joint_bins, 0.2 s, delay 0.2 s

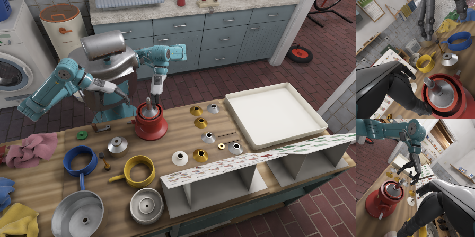R joints 140 39 -63 90 105 -86 13, 558 -121 1095, 11 13 -99, 64 75 17, 96, tips 15 -12 123, 21 106 124, 4 106 125. L joints 139 23 -73 77 98 -85 24, 613 50 1041, -4 -5 -100, -79 61 0, 53, tips 15 3 125, 15 -88 123, 6 -44 75. Torso joints 60. Base. Camera 1196 -290 1767, -47 40 -79, 60 80 4

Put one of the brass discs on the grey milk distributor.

128 128 128 128 128 128 128 255 128 128 128 128 128 128 128 128 128 112 145 128 126 131 138 119 83 128 122 119 128 128 128 128 128 128 128 128 128 128
